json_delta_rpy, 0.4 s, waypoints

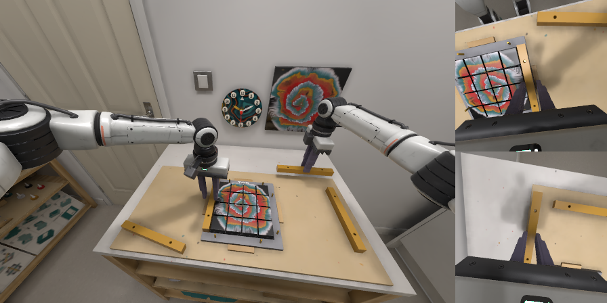R 619 -328 926, 0 0 -100, -99 11 0, 21. L 490 62 911, 0 0 -100, 17 99 0, 29. Base. Head 0 38. Camera 157 0 1369, 79 0 -61, 0 -100 0

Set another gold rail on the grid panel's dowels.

{"right": {"position": {"x": -13.3, "y": 92.6, "z": 11.6}, "rotation": {"roll": 0.1, "pitch": 0.2, "yaw": 0.0}, "grip": 0.10}, "left": {"position": {"x": -44.0, "y": 65.2, "z": 5.0}, "rotation": {"roll": 0.0, "pitch": -0.2, "yaw": -37.0}, "grip": 0.30}, "head": {"pan": -0.1, "tilt": 0.0}}
